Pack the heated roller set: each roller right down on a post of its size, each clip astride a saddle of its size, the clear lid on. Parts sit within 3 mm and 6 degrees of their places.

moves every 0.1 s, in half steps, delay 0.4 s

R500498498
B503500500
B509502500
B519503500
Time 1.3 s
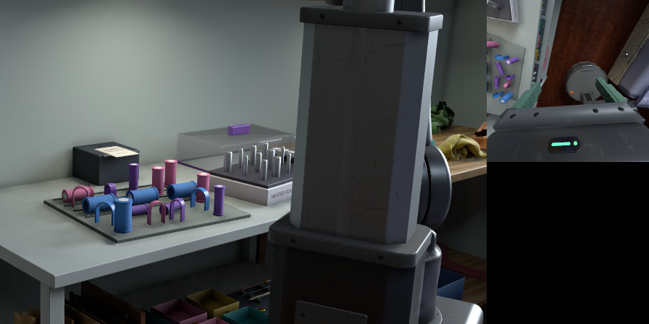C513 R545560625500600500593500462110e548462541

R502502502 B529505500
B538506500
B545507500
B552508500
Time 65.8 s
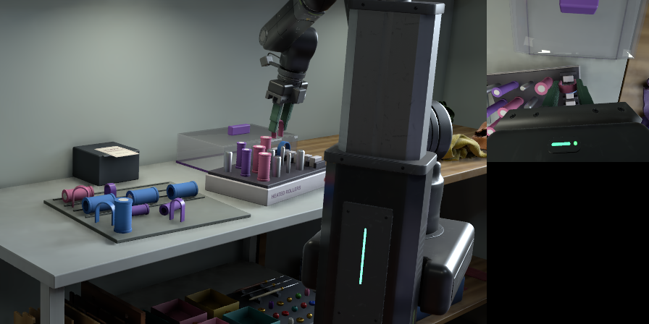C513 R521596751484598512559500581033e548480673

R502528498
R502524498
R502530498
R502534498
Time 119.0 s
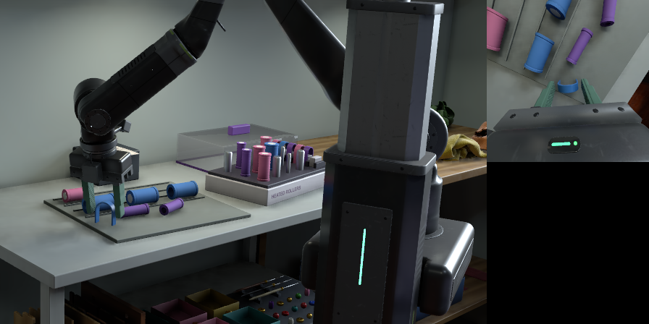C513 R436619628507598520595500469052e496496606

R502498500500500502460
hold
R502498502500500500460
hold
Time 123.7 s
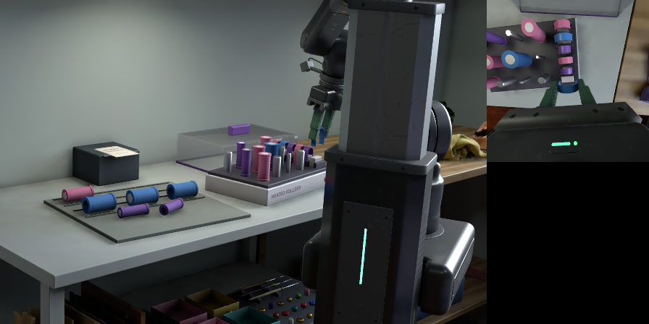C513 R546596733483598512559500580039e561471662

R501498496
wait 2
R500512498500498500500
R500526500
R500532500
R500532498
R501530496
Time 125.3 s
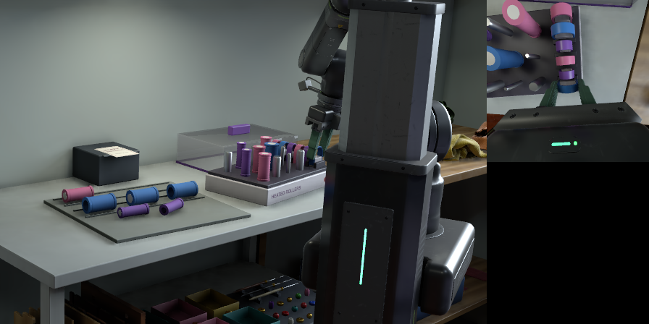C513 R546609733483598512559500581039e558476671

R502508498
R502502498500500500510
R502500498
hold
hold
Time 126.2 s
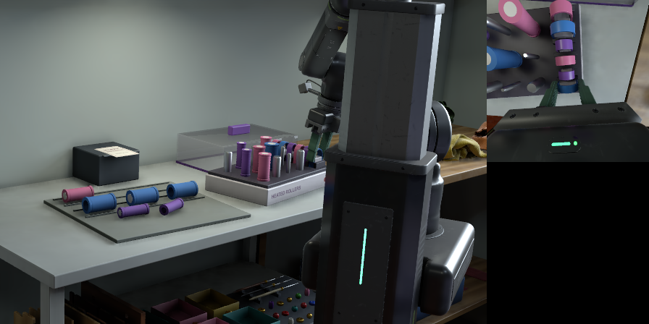C513 R546609733482598512558500581048e558477671

R500470498
R500438498500500500485
R501412496
R499400496502502500500
R489396490507504505500
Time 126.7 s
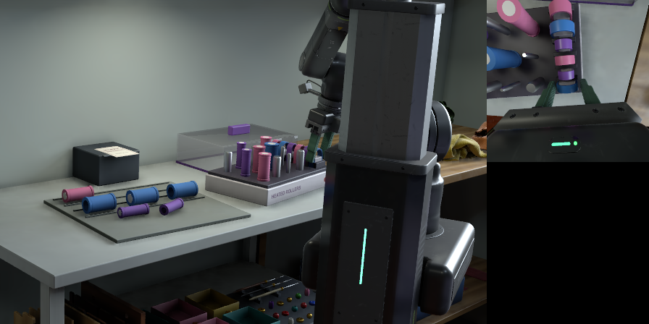C513 R546609733483598512559500581049e558476670

R478402484512508512500
R463424469507516517500
R451448455499522518500
R444476446489524516500
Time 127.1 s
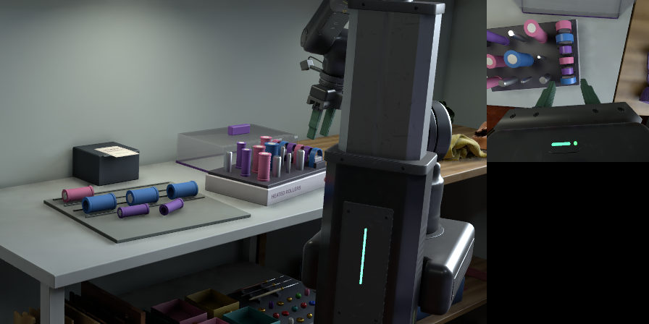C513 R545589733482597514559499580045e563467655

R440498443481524515500
R441516442475524514500
R443524442472524512500
R444528444470524507500
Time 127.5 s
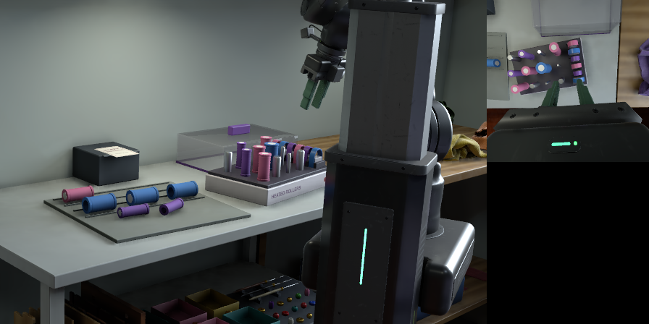C513 R536575725473594520569505572034e566462641

R446530444471522505500
R447530442471522505500
R447528442469522503500
R447528442469522501500
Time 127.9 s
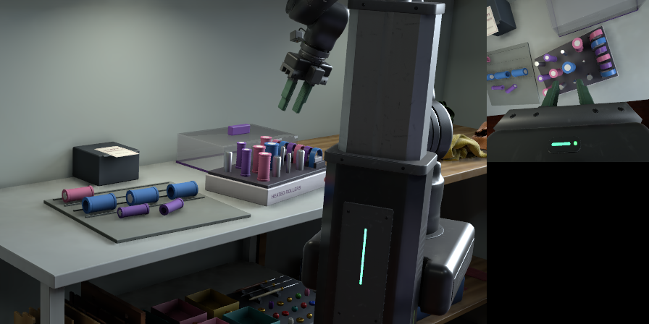C513 R523578713467594507580524555034e562463641

R446528444470522499500
R447528442470522499500
R447528442470522497500
R446528444470522495500
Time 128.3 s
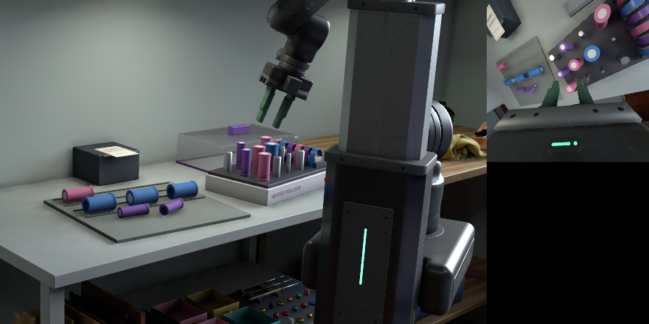C513 R511585700465593492587535533034e556465644

R446528444471520493500
R447528442471520491500
R447526442471522491500
R447526442471522489500
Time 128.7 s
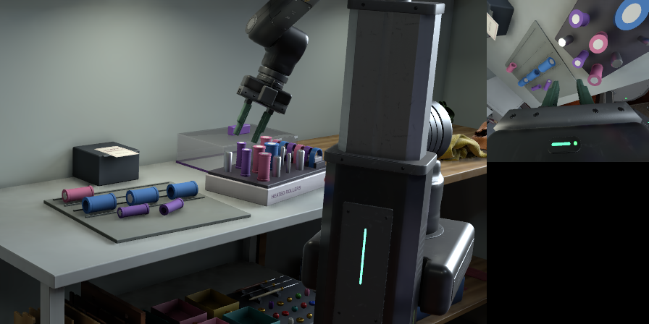C513 R498592688465591477592538509034e547468648

R448528445472520487500
R448528445472520485500
R448530445472520485500
R448532445474520486500
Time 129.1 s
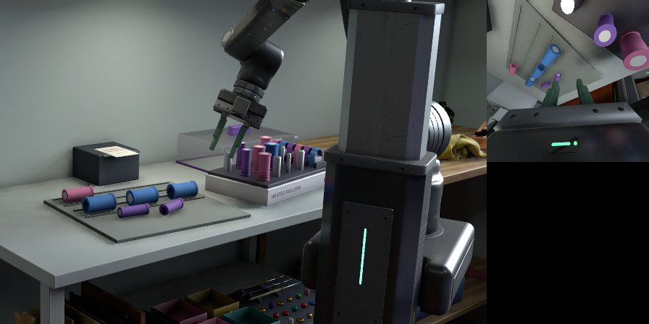C513 R486598675467587463594530486034e536473651

R452532447474518484500
R462530459480514487500
R476530474487510492500
R490524488493506495500
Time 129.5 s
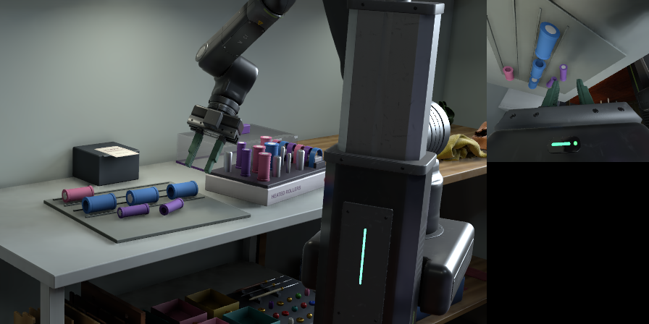C513 R474605663470581450593514467034e524480653

R498518498
R502510500
hold
hold
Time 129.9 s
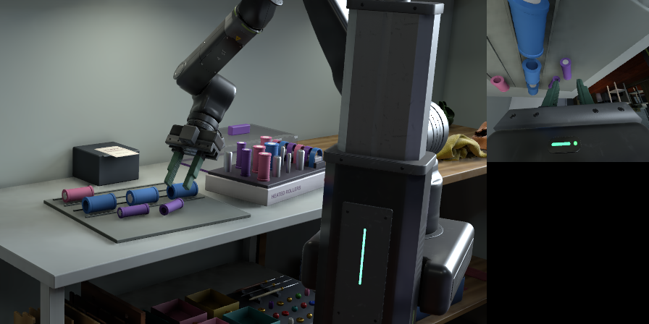C513 R467612655472577442590500457034e516486654

hold
hold
hold
hold
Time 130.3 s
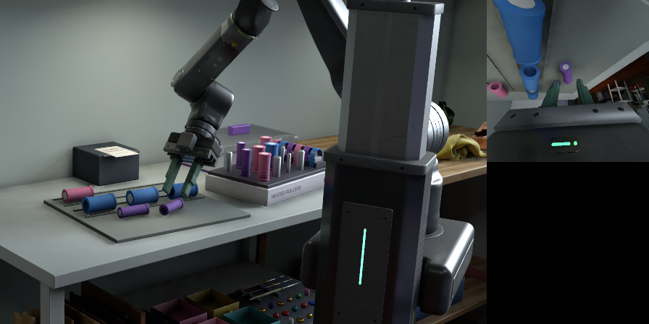C513 R467614655472577442590500456034e515487655

R502498500
hold
hold
R500514500502498502500
R500528500
R502532500
R502526500
R502514500
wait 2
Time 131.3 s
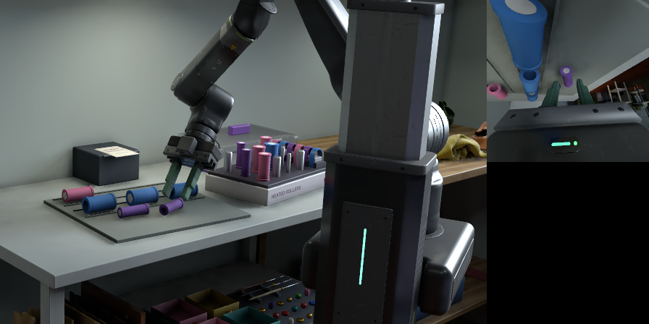C513 R467618655472577442590501457034e513490657

R502500500500500500466
hold
hold
R502498498
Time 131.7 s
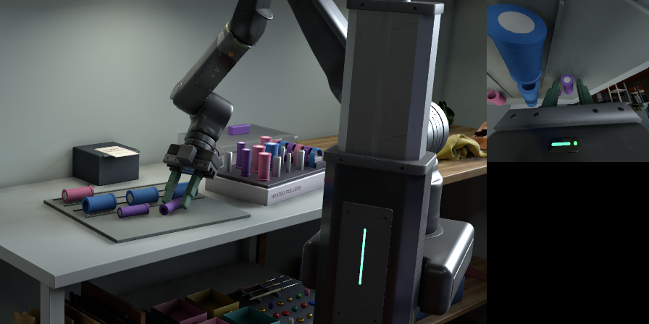C513 R467621656472577442590501457034e512492657

hold
hold
hold
hold
R514480511509500495500
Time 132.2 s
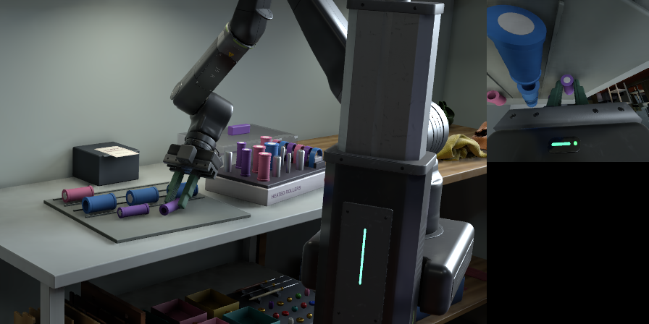C513 R467621656472577442590501457021e512492657

R529460523517498493500
R539450535526498490500
R546454542531498485500
R550454543533498483500
R552456543533498483500
R551458545535498486500
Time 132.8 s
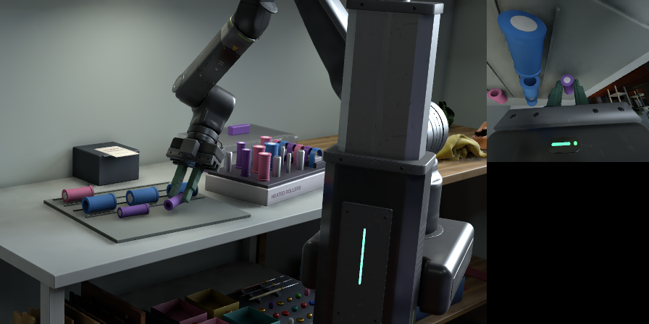C513 R471615659475582449591501458021e519484653

R551458547535498486500
R551456547535500484500
R551458547535500484500
R553458545533498485500
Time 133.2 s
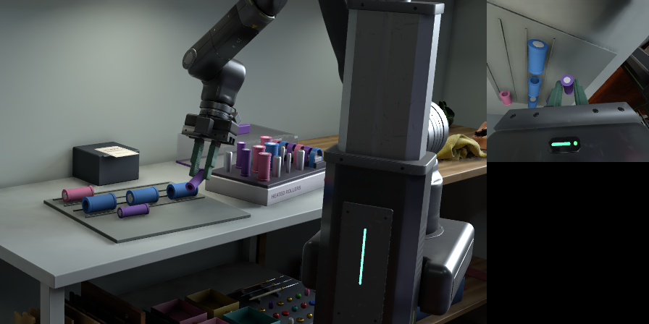C513 R481606669486595471591501459021e529474644

R553456545533498485500
R551454547535498486500
R551454547535498484500
R551454545535498484500
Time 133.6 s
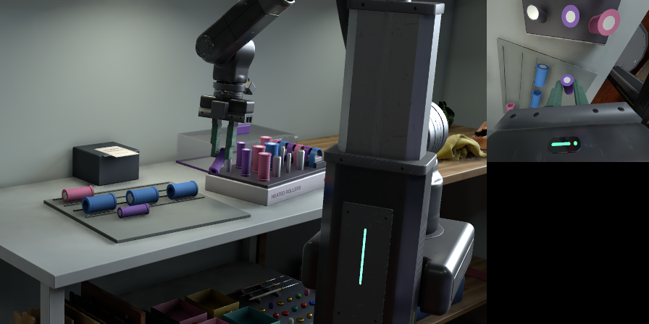C513 R492596679497600496592501460021e538468637

R551454545535498486500
R551454545535498486500
R551456545535500486500
R551460545535500486500
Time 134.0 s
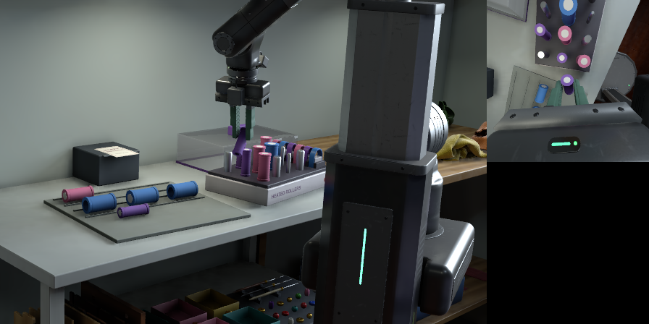C513 R503586689509597521592500462021e547464632

R551466545535498486500
R551476545535498487500
R549490545533498487500
R542522539528498488500
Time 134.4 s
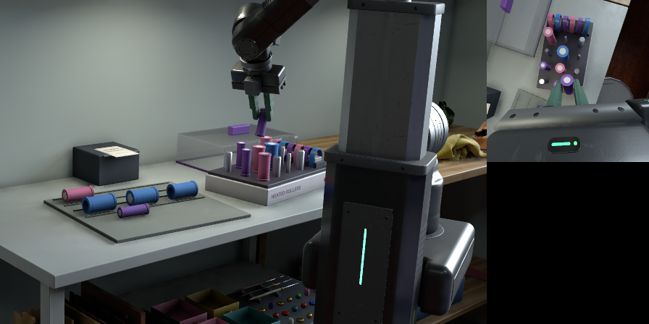C513 R514577699518587545593500462021e553462629

R534550530524498490500
R520556515515500494500
R509544506506500499500
R504530501
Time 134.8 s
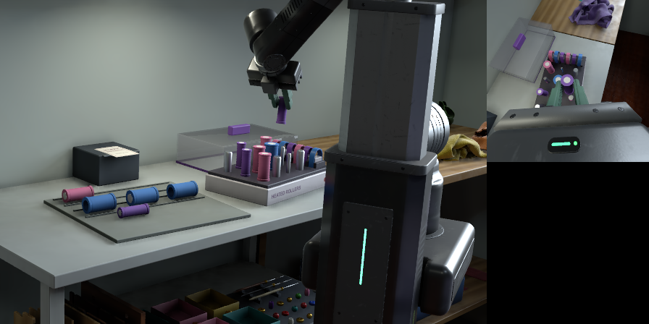C513 R525573709525571565593500464021e552463633

R502520498
R500510498
hold
hold
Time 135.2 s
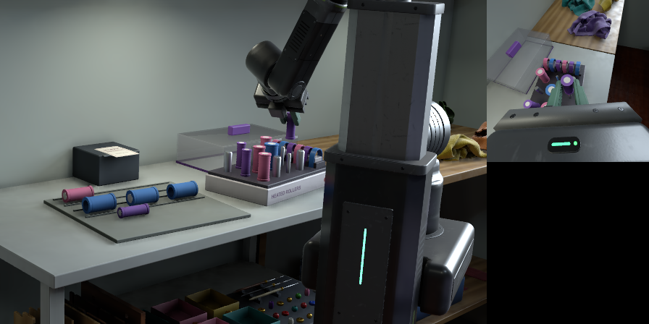C513 R528584712528564572593500464021e544467642

R502510500
R504520501
R504526499
R502524498
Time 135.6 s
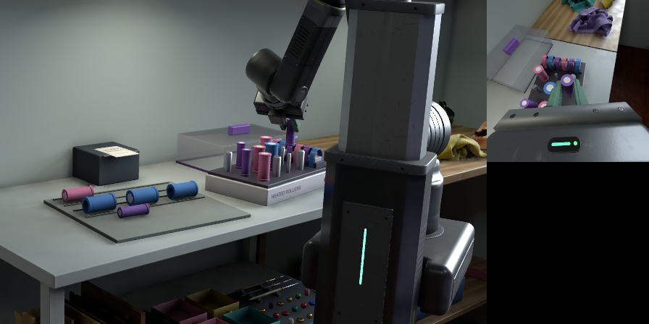C513 R528586712528564572593500464021e543468643

R502526500
R502530500
R502538498
R502542498500500498500
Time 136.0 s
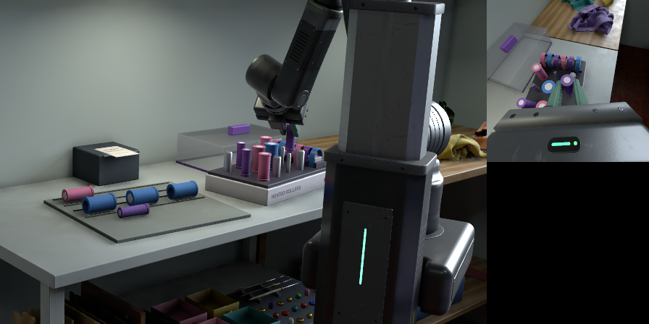C513 R528591712528564572593500464021e539471647

R502536500
R502528500500500500510
R502516498
hold
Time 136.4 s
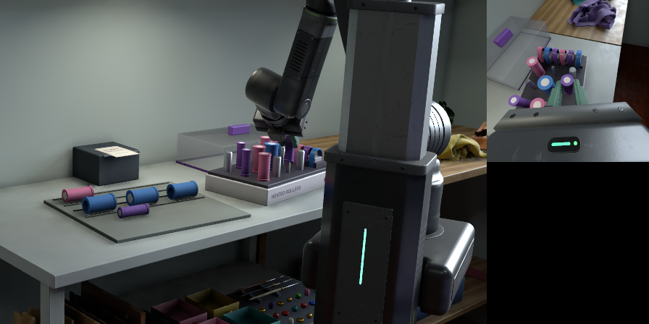C513 R528598712528564572593500464021e533476654

hold
hold
hold
R502472500
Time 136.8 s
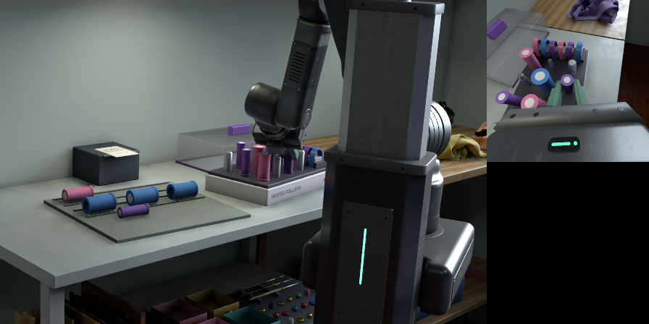C513 R528604712528564572593500464031e531479657

R500442500502500500515
R493418495504500503500
R482412489506498503500
R454444472506498503500
R426488457506500499500
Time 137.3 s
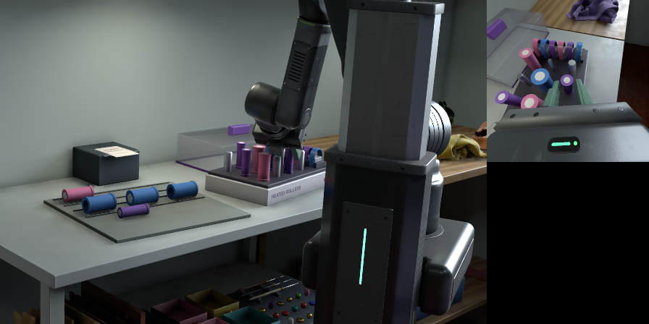C513 R528600712528564572593500464031e535475653

R413512451505502495500
R411520449503504494500
R413522447503506496500
R415522447502510498500
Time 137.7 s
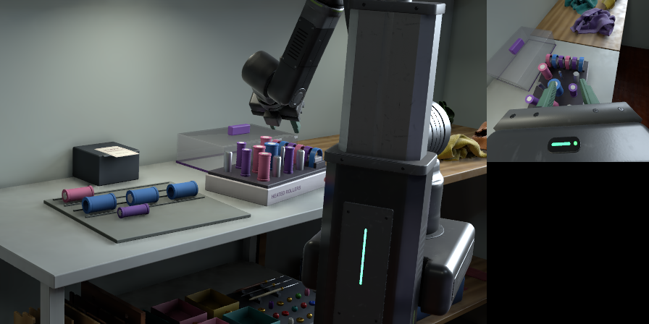C513 R521586708526561575594503465046e536470640

R415522447502512502500
R415522447499514504500
R415522447497518506500
R415524447495520507500
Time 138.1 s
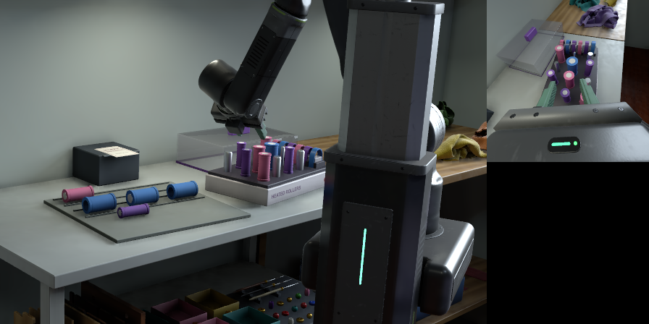C513 R501590696531558575592501461046e519477632

R415524447494522509500
R415524447492522509500
R416524445488524510500
R416526445484524512500
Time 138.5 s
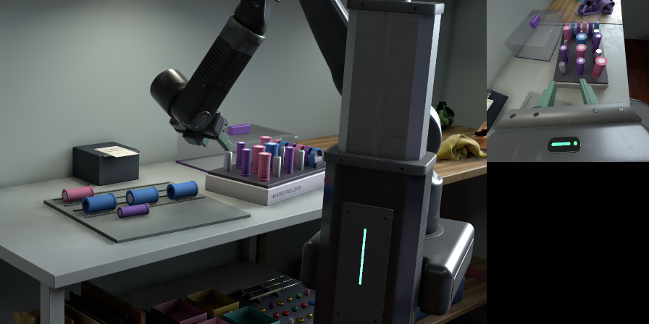C513 R482595685538560570587503450046e506486625

R416526445482524511500
R423528449482522509500
R447530465487516506500
R472530483491508505500
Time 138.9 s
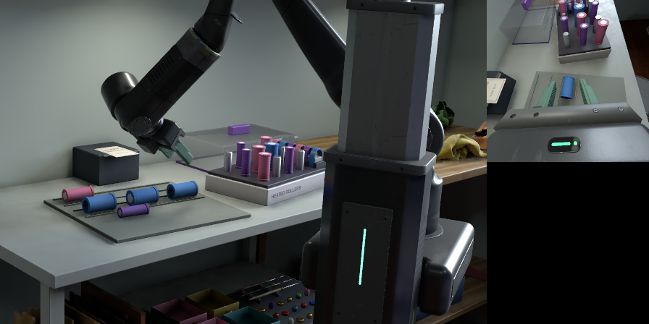C513 R463601672545568558576505435046e495496620

R491524494
R500518500
R502510500
hold
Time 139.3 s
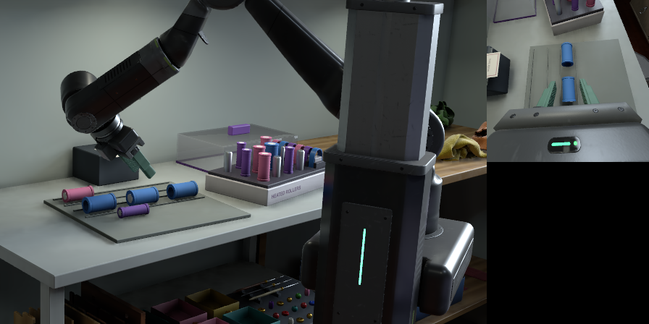C513 R448607663549576543566501425046e488505619

hold
hold
hold
hold
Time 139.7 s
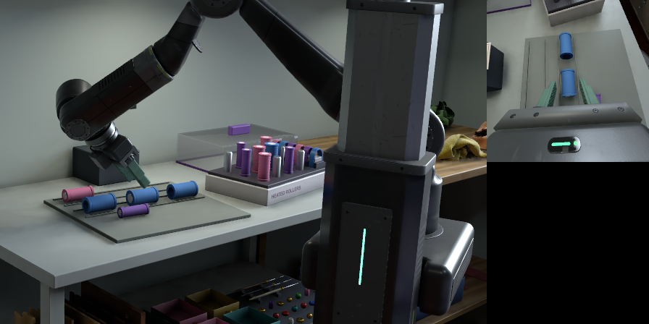C513 R447611662548577542566500425046e487507619

R504498503
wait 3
R502520502498502500500
R502540502
R502546502
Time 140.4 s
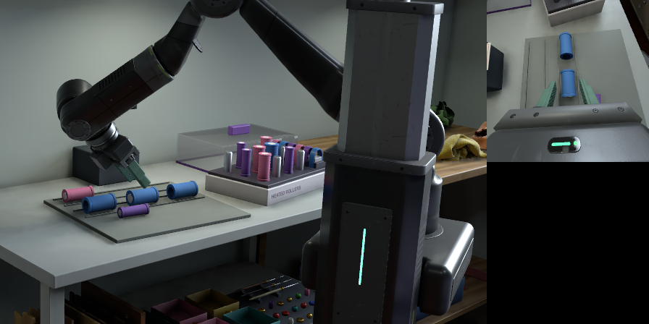C513 R447611662548577543566500425046e487507619

R502538500
R502522500
hold
R502500500500500500500
R502500500500500500460
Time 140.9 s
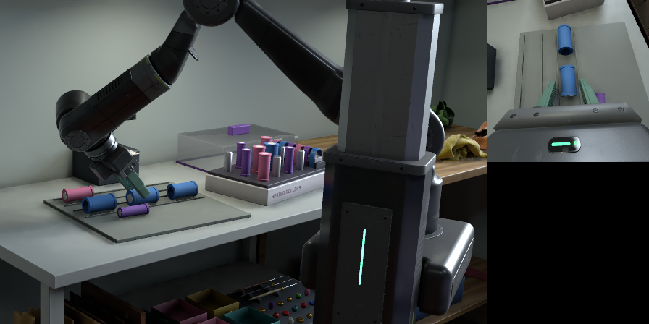C513 R447619662549577541565500424046e484512620

R502498500500500500460
R502498500500500500460
hold
R502498500500500500462
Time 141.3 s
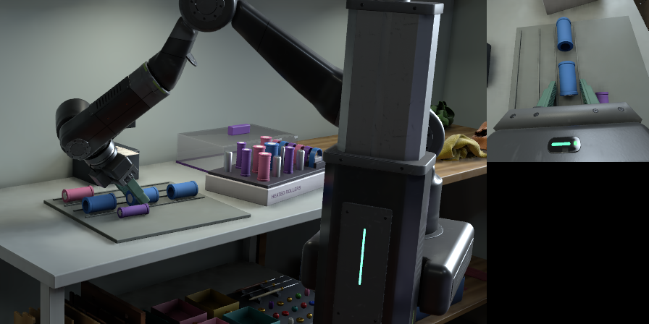C513 R447621662549577542565500424046e483513620

hold
hold
hold
R507472505498498502500
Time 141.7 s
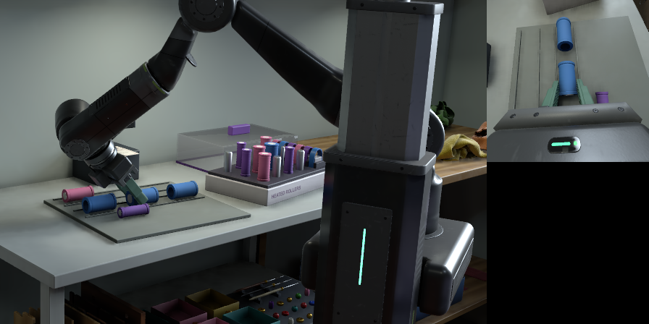C513 R447621662549576542565500424033e483513620

R514446511495498505500
R531428521490496512500
R547426532485492518500
R560432542480492521500
R565446547476490522500
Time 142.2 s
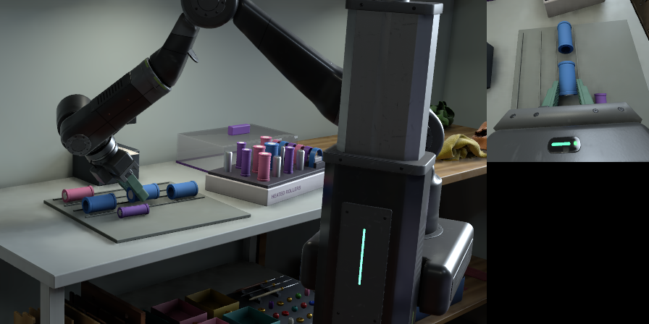C513 R448615663547578541566499425033e487508620

R567456548476490524500
R569462546476490524500
R569466546474490524500
R569468548474488524500
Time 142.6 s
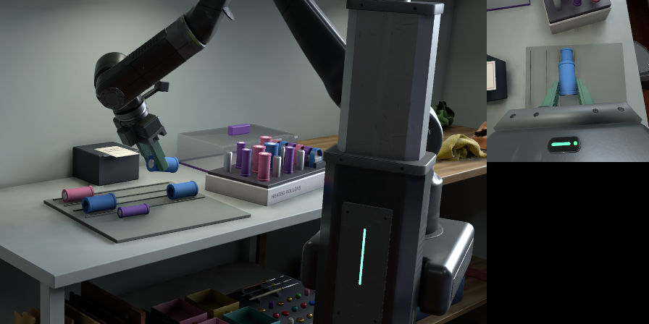C513 R460601672532590531571499429033e505487627

R569466546474488524500
R570466544472490522500
R569466546472490520500
R569466546472488520500
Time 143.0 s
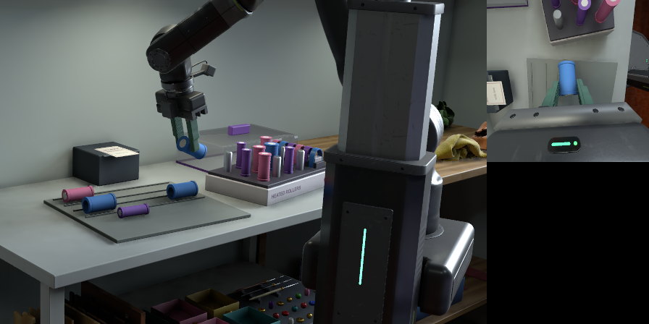C513 R475593682512598514576500436033e524474635

R570464544470488519500
R570462544470488519500
R572464544470488519500
R572464544471488517500
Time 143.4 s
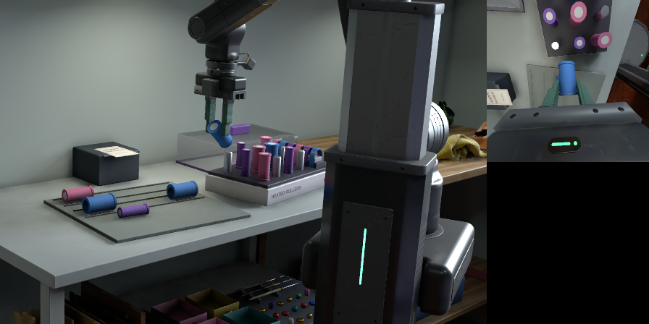C513 R490586692495600493581500442033e540469642

R572464542469488517500
R572462542469488517500
R572464544469490517500
R572470542467490515500
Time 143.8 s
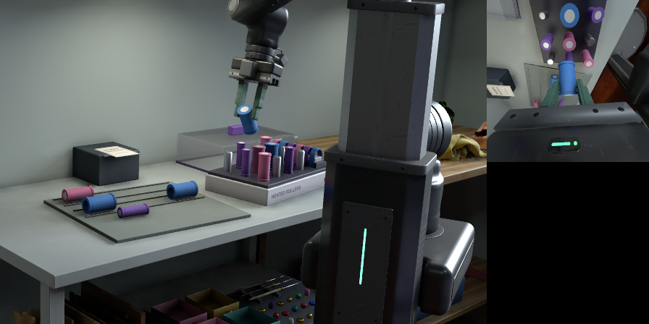C513 R505578702482594470586500449033e549469651

R574484543467488515500
R572502542469488513500
R561536534474490512500
R545564524478494509500
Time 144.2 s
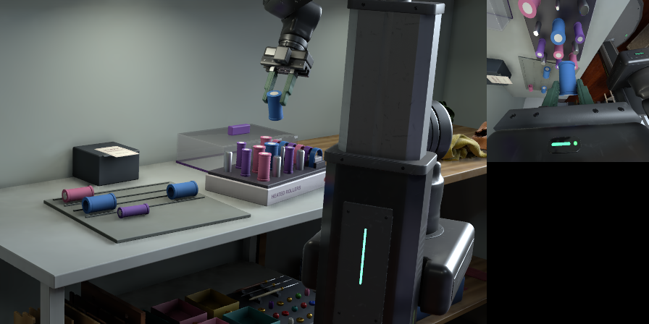C513 R521570712474581447590500456033e555474666

R524564512487496504500
R510548502
R502530498
R502520498
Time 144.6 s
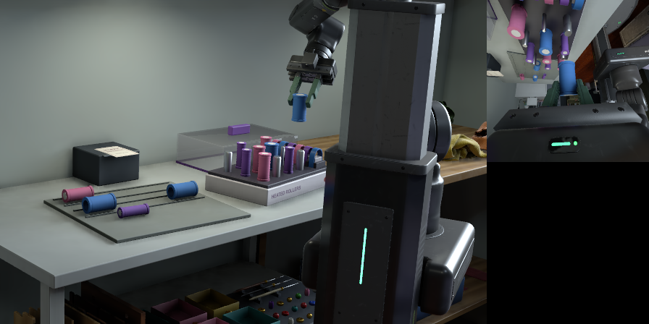C513 R534578721472565430593500463033e558486684

R502510498
hold
hold
hold
